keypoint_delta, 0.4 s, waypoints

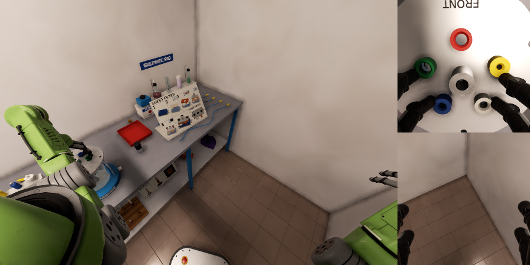R 681 463 172, 53 82 22, 39 0 -92, 126, tips 18 -74 147, 18 74 147, -18 74 147, -18 -74 147. L -581 545 368, 1 100 -2, -70 0 -71, 93, tips 17 49 147, 18 -60 147, -18 -43 146, -18 42 146. Base. Camera 1584, 0 70 71, 100 0 0

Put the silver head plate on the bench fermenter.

R500500500501500499501500499t500500500i500500500m500500500r500500500 L500510500510501511489500489t503469495i489553493m490547485r490450482 B500500500
